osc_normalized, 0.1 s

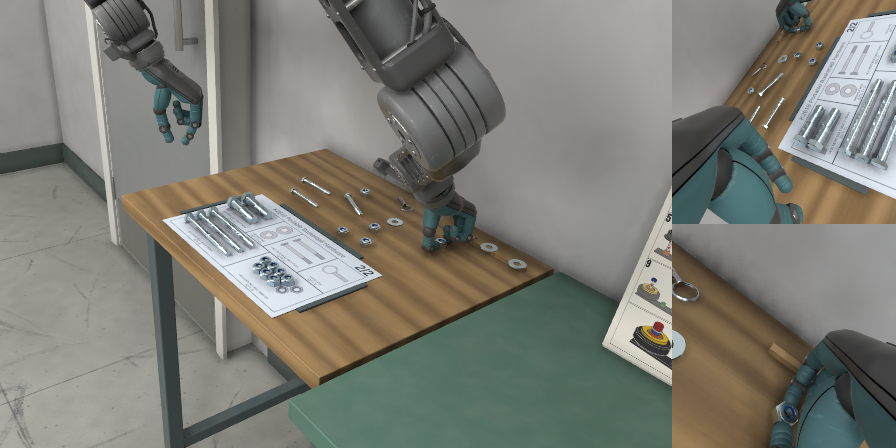R 490 -150 -5, 0 0 -100, 100 7 0, 7, tips 18 30 106, 18 61 107, 7 43 73, -10 40 65. L 182 246 129, -8 5 -100, -84 54 10, 4, tips 15 -33 124, 16 -61 126, 6 -44 74, -10 -40 66. Base. Camera -296 -847 568, 55 70 -46, 80 -59 5

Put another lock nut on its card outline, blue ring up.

[0.000, -0.001, 0.013, 0.000, 0.000, 0.000, 1.00, 0.000, 0.000, 0.000, 0.000, 0.000, 0.000, 0.000, 0.000, 0.000, 0.000, 0.000, 0.000, 0.000, 0.000, 0.000, 0.000, 0.000, 0.000, 0.91, 0.000, 0.000, 0.000, 0.000, 0.000, 0.000, 0.000, 0.000, 0.000, 0.000, 0.000, 0.000, 0.000, 0.000, 0.000]
